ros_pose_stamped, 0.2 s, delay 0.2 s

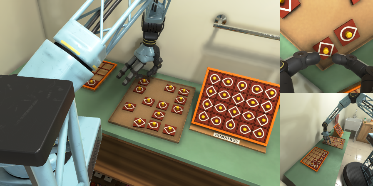R 713 -208 43, -4 6 -100, -57 82 7, 22, tips 0 -24 158, 30 124 157, 0 21 160, -30 125 157. Camera -282 -245 772, 76 4 -64, 9 -100 4
pose: {position: {x: 0.7131, y: -0.2083, z: 0.0430}, orientation: {x: 0.297, y: -0.954, z: -0.035, w: 0.013}}
gripper: {position: 0.0224}
thumb: {thumb_x: 0.0000, thumb_y: -0.0244, thumb_z: 0.1581}
index: {index_x: 0.0303, index_y: 0.1244, index_z: 0.1568}
middle: {middle_x: 0.0000, middle_y: 0.0212, middle_z: 0.1603}
ring: {ring_x: -0.0303, ring_y: 0.1247, ring_z: 0.1568}

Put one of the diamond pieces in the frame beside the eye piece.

pose: {position: {x: 0.7132, y: -0.2061, z: 0.0243}, orientation: {x: 0.296, y: -0.954, z: -0.034, w: 0.013}}
gripper: {position: 0.0110}
thumb: {thumb_x: 0.0000, thumb_y: -0.0184, thumb_z: 0.1581}
index: {index_x: 0.0303, index_y: 0.1246, index_z: 0.1567}
middle: {middle_x: 0.0000, middle_y: 0.0161, middle_z: 0.1603}
ring: {ring_x: -0.0303, ring_y: 0.1242, ring_z: 0.1573}
